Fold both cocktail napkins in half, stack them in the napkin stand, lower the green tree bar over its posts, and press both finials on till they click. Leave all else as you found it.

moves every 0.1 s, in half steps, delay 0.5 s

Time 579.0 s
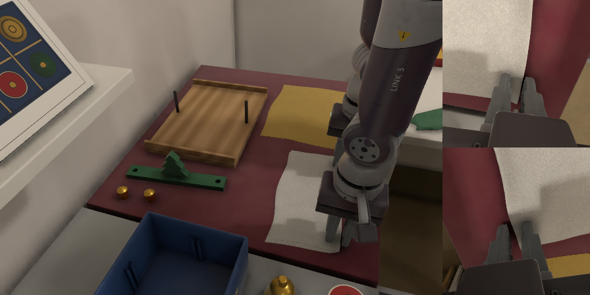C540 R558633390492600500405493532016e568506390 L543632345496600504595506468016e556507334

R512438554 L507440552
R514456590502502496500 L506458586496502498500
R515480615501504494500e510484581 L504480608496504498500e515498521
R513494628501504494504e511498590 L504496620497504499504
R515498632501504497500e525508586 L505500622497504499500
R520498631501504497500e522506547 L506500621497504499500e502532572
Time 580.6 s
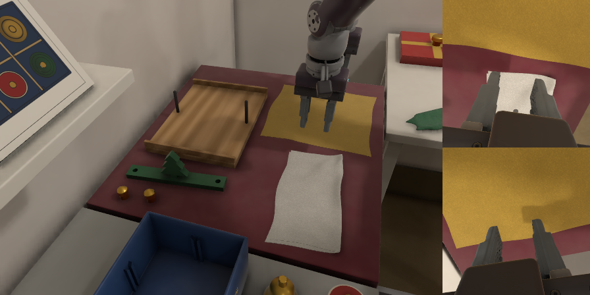C540 R565619458498600499407499538039e587499431 L545618409500600499593500462039e566514360

hold
R502498499
R501512494500498500500 L506514501
R498538489500496500500 L510542505500498500500
R496554486500496500500 L512556509501496502500
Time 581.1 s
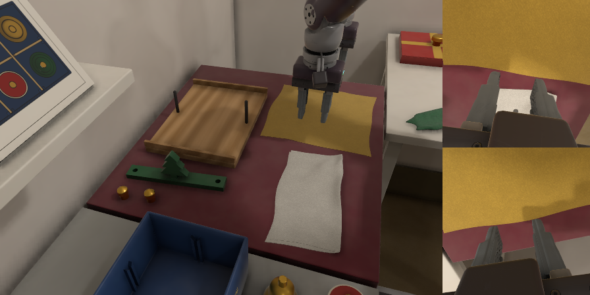C540 R566619464500600500408500538039e588502435 L545618415500600499592500462039e566520364

R495550489 L511552507501496502500
R497536492 L508540502
R501524494 L504528500
R502516496500498500500 L502516499
R502510499 L502512496
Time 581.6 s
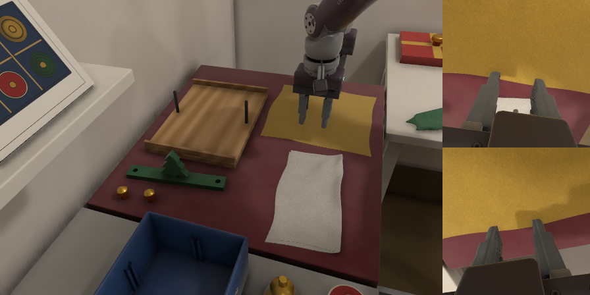C540 R565625463500600500407500537039e586504437 L546625416500600499593499463039e566523366

R502506499 L501508497
R501504497 L501508497
R501504497
hold
hold
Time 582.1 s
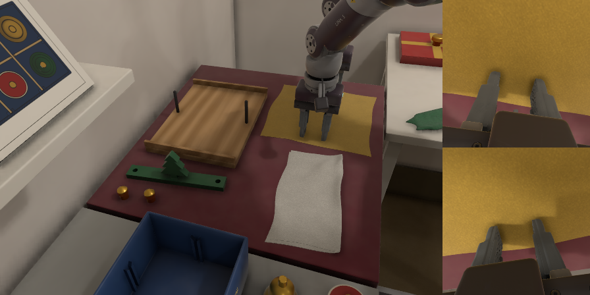C540 R565634462500600499406500535039e582512440 L548634418500600500593500464039e566531369

R500502500500500500496 L501508497500500500496
R499504498 L501506497
R497504499500500500490 L501504497499500498490
R497504499
R497504499500500500490 L502506496500500500490
R496504500 L502506496500500500490
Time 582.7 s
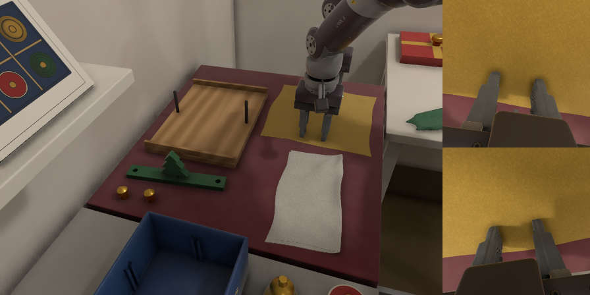C540 R565635462500600500406500535039e582513441 L547634418500600500593500464039e566531369

R497504499500500500491 L502506496500500500491
R496504500 L502504496499500498493
R497504499500500500497 L502506496499500498497
R496504500 L501506497500500500497
L501506494500500500495
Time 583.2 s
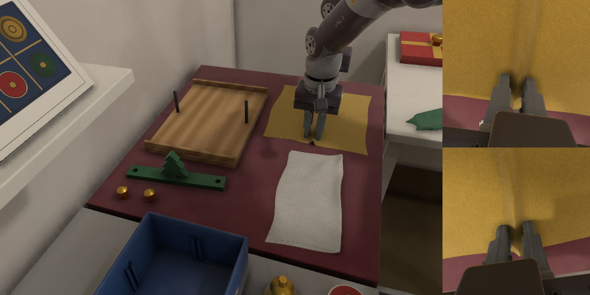C540 R564635462500600500406500535018e582513440 L547634418500600500593500464017e566531369

hold
R496502500
hold
R497504499
hold
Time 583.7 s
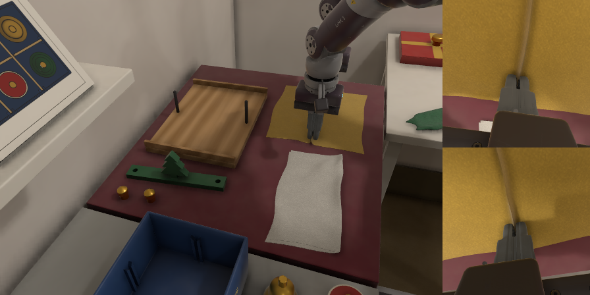C540 R564635462501600500407501536002e581513440 L548634418500600500593501464002e566531369

hold
hold
R497502499
hold
R497504499
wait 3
R497502499
L500508496
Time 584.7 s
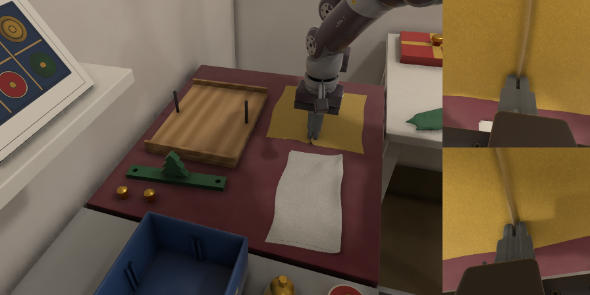C540 R564635462501600500407501536002e581513440 L548634418500600501593501464002e566531369

R497504499
L500506496
hold
hold
hold
hold
hold
hold
R497502499
hold
R497504499
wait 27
R489476502502500503500 L493480500500498504500
R480446505504498510500 L485450502503498508500
R476418508506498513500 L477422505505498511500
R474404507504498514500 L472408508504498514500
R465402512504498514500 L465404512506498517500
R458408516503500512500 L457406515508498521500
R456416516504500510500 L456416516506500522500
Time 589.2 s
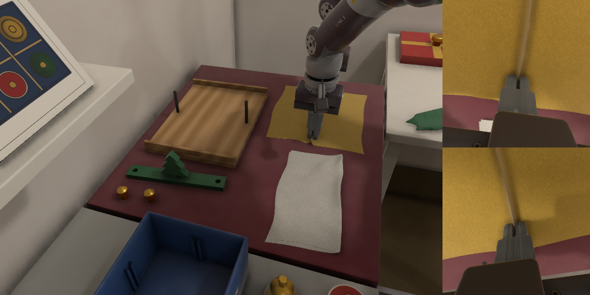C540 R563633463500600500407500536002e582512440 L547633418499600501594501465002e566530368

R463430513504500510500 L463432513506500522500
R497482499 L497484499504500510500
R532536487 L534536483498500497500
R549564481502500496500 L551562480496500493500
R553566479506500494500 L555568478496500490500
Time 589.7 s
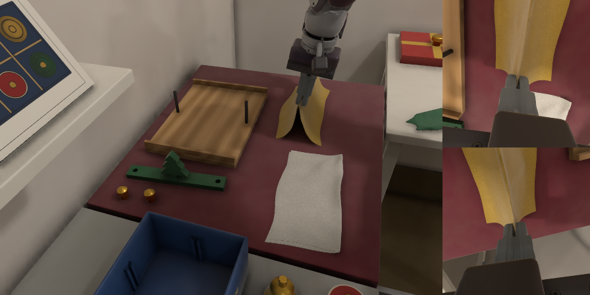C540 R554609466488599504407487534002e588497430 L538609421485599506593517467002e568515363

R554562476505500490500 L555564475498500489500
R555558475506500487500 L554560474496500490500
R557552474503500489500 L557554474496500490500
R555548475497500492500 L558550476496500490500
R552542477496500493500 L554544476497500492500
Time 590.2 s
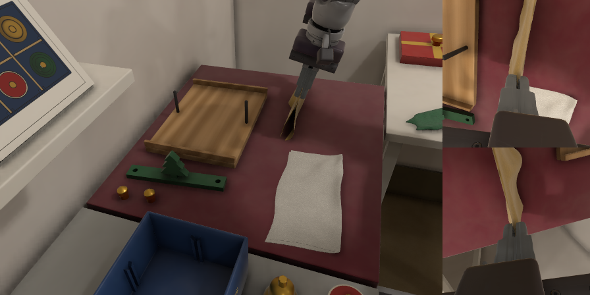C540 R555609466485599506407483534002e590496429 L540609421479597507592522467002e571514362

R548538479497500495500 L548538479497500492500
R542534481495500496500 L542532481497500492500
R535526485495502496514 L534526483497500492514
R524514490 L523516488
R515502493 L515504493
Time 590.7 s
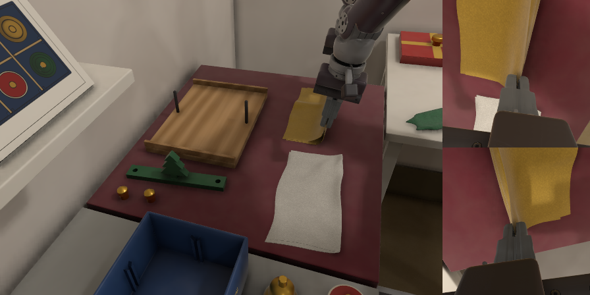C540 R570625460493599508406491533002e589503435 L555625415488599504593513466002e575519365

R510496494 L511496495
R510496494 L509494495
hold
hold
hold
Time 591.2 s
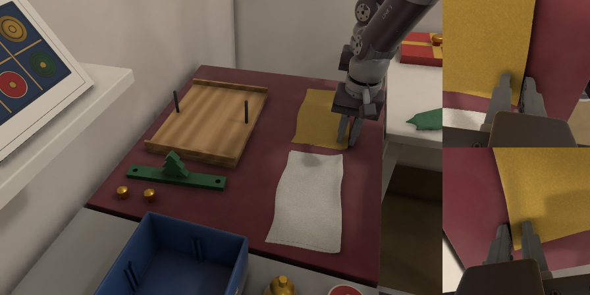C540 R580633456497600505406496534016e591508440 L565633411493600502594507466016e578522367

hold
hold
hold
L501498497
hold
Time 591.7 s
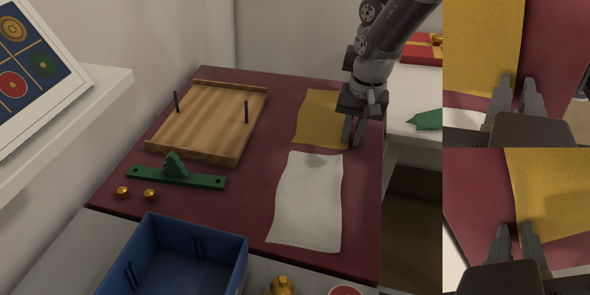C540 R582633456497600505406496534016e592507440 L566633411494600502594507466016e579521367

hold
R503468498500500500508 L502470496500500500508
R502438492500500500514 L501440490500500500514
R491432463 L493432462
R478442434498498501500 L479444428499500498500
R466466411 L464466404500500496500
R459488396496498500500 L458488390498498497500
R456498391 L456498384498498497500
R456498391496498500500 L455500382497500495500
R456496391494498499500e468498426 L455498382497498495500
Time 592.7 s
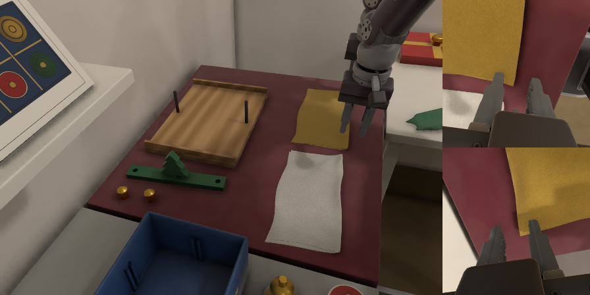C540 R582623453497600505406496534030e594499433 L566623407494600502594507466030e579513362

R455496389e473500418 L457498381498498497503
R454494387496498498500e475500417 L456500379
R456494391 L458498383497498499500
R462496404498498497500 L463498398494498499500
R470498422 L471500419
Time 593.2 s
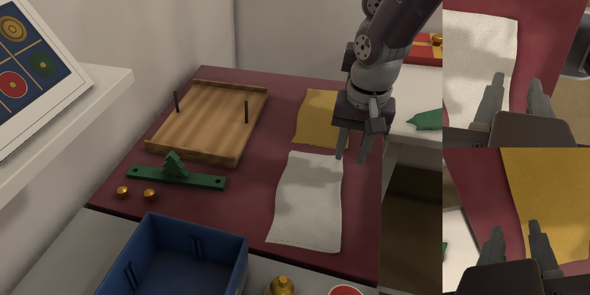C540 R572619426496600503406496533030e585494416 L555619378498600502594503467030e571501346

R483498454 L485500453
R497498483
hold
hold
hold
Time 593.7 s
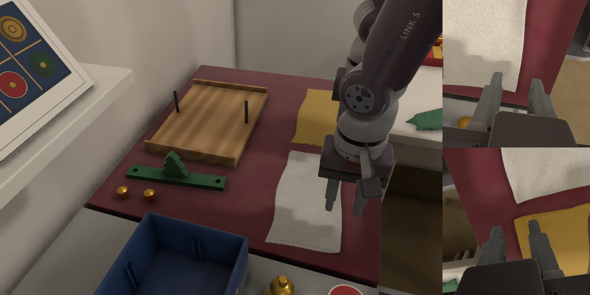C540 R561619398500600501405499532030e578494396 L544619348501600501595500469033e562496330

hold
R499514494500498500500 L504514502500498500500
R495542489498494501500 L510538508500494500500
R494556487497492499500 L510550513501492502500
R495550491500492500500 L509548511501492502500
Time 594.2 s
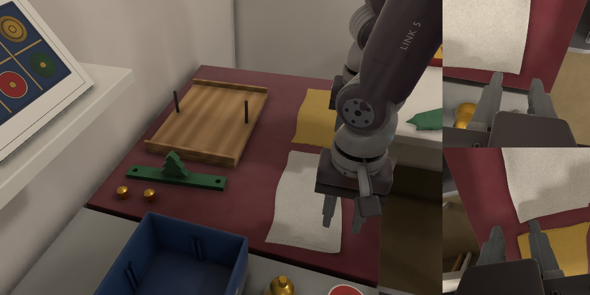C540 R559619393500600500405500532030e577494392 L542619342500600500595500469033e560496327

R499538494 L508538505
R500524496 L504526500
R501514497 L502516499
R500510500 L502510499
R500508500 L503508501
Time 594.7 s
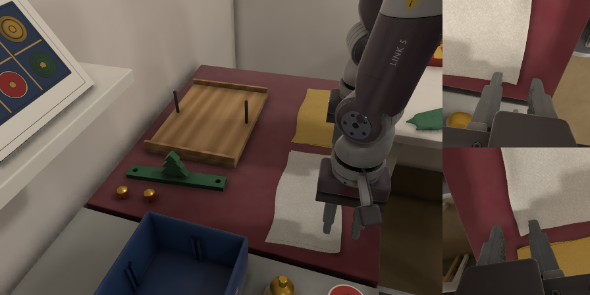C540 R558626391500600499404500528030e571500391 L544626344500600500596500472033e557502332

R502504499
R502502499 L502502499
R502504499 L502504499
R498504501 L497504499
R494502501 L492504503
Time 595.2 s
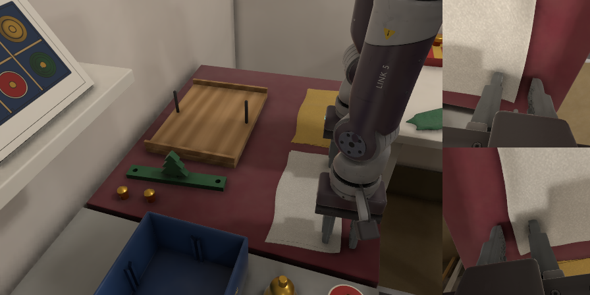C540 R557634390500600500404500526030e567507390 L544633344500600500597500474033e554508336

R488502503499498498494 L488504503500500500492
R483502506 L484504505
R484502505499500498488 L484504505500500500480
R483502503 L486504504
R486502504500500500494 L488504503502500499494
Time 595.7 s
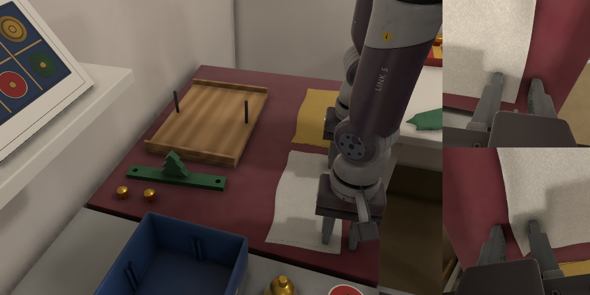C540 R557634390499600500404499526030e567508390 L544634345499600500597501474032e554508336

R486502504501500502494 L486504504502500499494
R486502504501500502495 L486504504500500500495
L491502501
hold
hold
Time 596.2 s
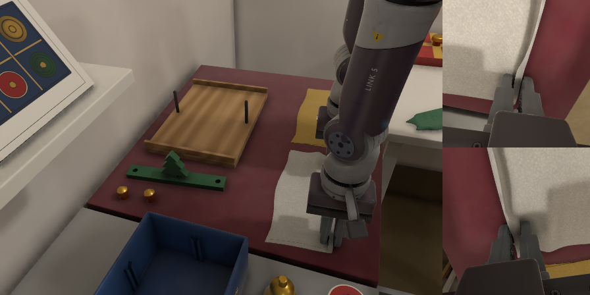C540 R554634391500600499403500526013e567508391 L541634346499600500597501474012e552509336

hold
hold
hold
hold
hold
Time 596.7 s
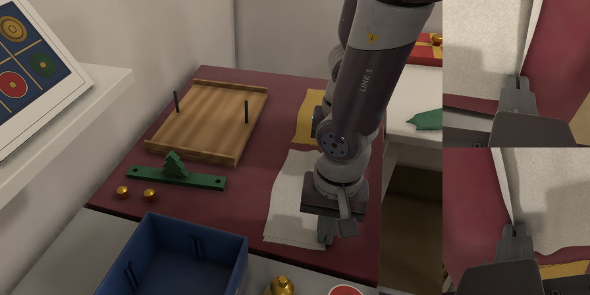C540 R552634392500600500403500526003e566509392 L539634346500600500597500474002e551509335

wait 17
R484476505 L483476503
R467448511 L468448508
R457424515500502500500 L456424513499500498500
R452410518 L451410516
R453406531 L452408529498502501500
R457412548500502500500 L456412546500504504500
R467424572501504502500 L463424573503502508500
R477436592503502505500 L469436594504502514500
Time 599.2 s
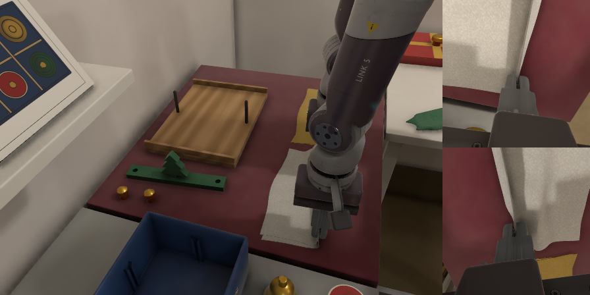C540 R548629393500600500403500526003e568505392 L535629347500600501597501474002e552505333

R483444605503502505500 L475442605505504516500
R484446607505504504500 L479444607505504516500
R485446606505504504500 L478446605505502516500
R484446604505502504500 L477446604507502515500
R476450602503502505500 L473446604507504515500
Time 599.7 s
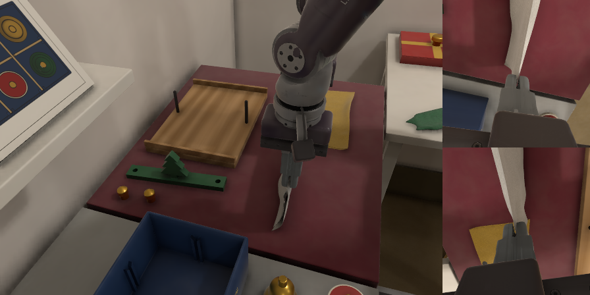C540 R535604406498600499404498528003e580492399 L521604361496600501596504472002e559495331

R467454598503504505500 L461452600506504517500
R437468584506502510500 L432468584508502521500
R409486566511500517500 L406486565509500525500
R392500550511502521500 L388500548510500527500
R389508541508502521500 L388508539510500527500
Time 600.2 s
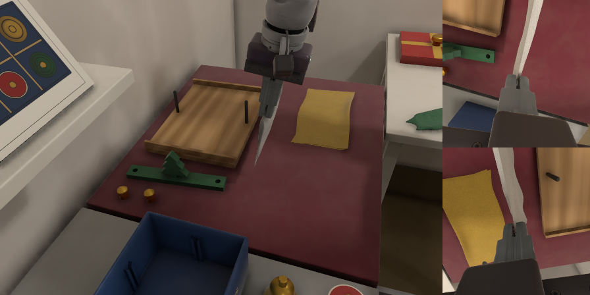C540 R530591432494600501405494530003e583490408 L515591387483598505594517471002e561496339

R401520533509500518500 L400520532510500524500
R416534528508500516500 L414532528508500521500
R426542525507500515500 L425542523507500519500
R431548522506500513500 L432550519506500517500
R442556517 L443556514504500514500
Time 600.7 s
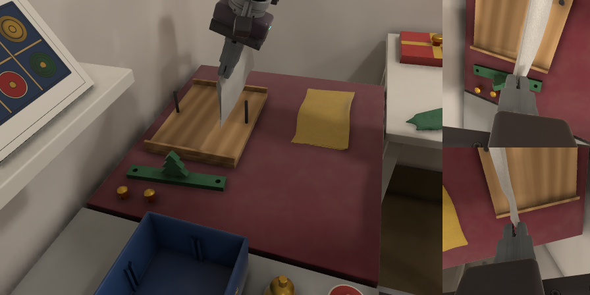C540 R510585453482598505407482531003e574499418 L494584408466593511589536471002e554508350

R460562511 L459560509
R496566498500500496500 L495564496498500497500
R533566484497500488500 L533568482495500484500
R555566478496500482500 L554566476491500477500
R556564477495500480500 L557562474490500476500
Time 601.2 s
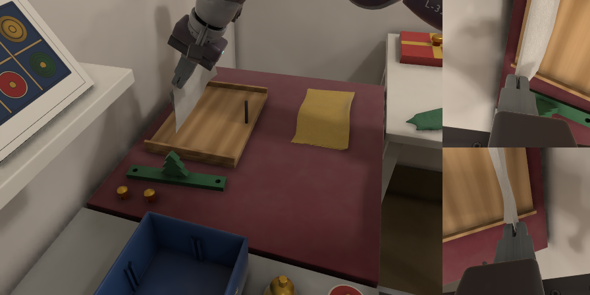C540 R487595461470595509410469530003e561516424 L471594416451585517581552473002e544527355

R555560478493502481500 L555560475491500477500
R555554478493502481500 L554554476492498479500
R555546478495500480500 L554546476492500479500
R552538477496500482500 L554538476492500479500
R547530478496500486500 L549532477493500481500
